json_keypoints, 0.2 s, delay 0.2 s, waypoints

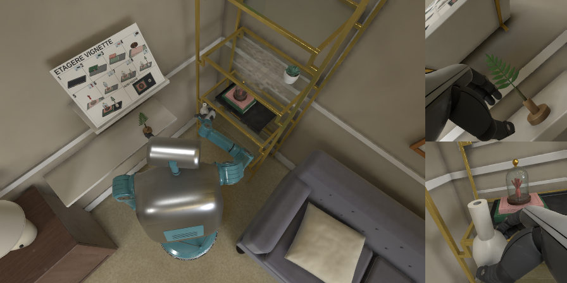R 625 -208 834, 72 32 -61, 42 -91 2, 52, tips 15 14 124, 21 79 125, 4 82 125. L 442 145 884, 65 37 -66, -57 -34 -75, 42, tips 15 -18 125, 21 -75 126, 4 -76 125. Base. Camera -242 -48 2169, 43 -12 -89, -16 -99 5
{"right": {"points": [537.6, -246.5, 906.9, 609.6, -175.4, 833.1, 639.5, -240.5, 834.3], "thumb": [14.7, 13.8, 124.4], "index": [21.4, 79.3, 125.0], "middle": [4.2, 81.6, 125.0]}, "left": {"points": [363.8, 100.1, 963.9, 423.8, 134.2, 860.9, 459.6, 155.1, 907.6], "thumb": [15.0, -18.2, 124.8], "index": [20.8, -75.4, 125.8], "middle": [3.6, -75.7, 125.4]}, "base": [0.0, 0.0, 0.000]}

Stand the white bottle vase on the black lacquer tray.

{"right": {"points": [529.8, -314.9, 896.4, 613.2, -261.2, 823.1, 629.8, -315.7, 824.3], "thumb": [16.1, 27.2, 123.1], "index": [21.2, 71.3, 124.2], "middle": [4.3, 76.4, 124.1]}, "left": {"points": [362.8, 99.4, 963.8, 423.0, 133.7, 861.0, 458.4, 155.0, 907.8], "thumb": [15.1, -18.0, 124.8], "index": [20.8, -75.5, 125.8], "middle": [3.6, -75.8, 125.3]}, "base": [-0.3, -0.2, 0.001]}
